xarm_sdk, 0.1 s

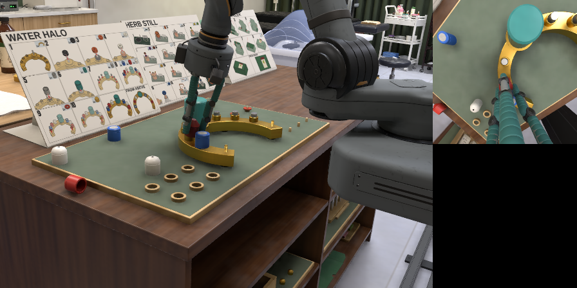R 538 23 86, 22 1 -97, 3 -100 0, 31. Base. Camera -78 850 426, 52 -78 -35, -82 -56 4
arm.set_servo_cartesian([537.8, 23.4, 85.9, -179.7, -12.9, 1.5])
arm.set_gripper_position(208)
base.move(0.0, 0.0, 0.0)

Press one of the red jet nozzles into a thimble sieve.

arm.set_servo_cartesian([540.5, 22.9, 85.6, -179.7, -12.9, 1.5])
arm.set_gripper_position(167)
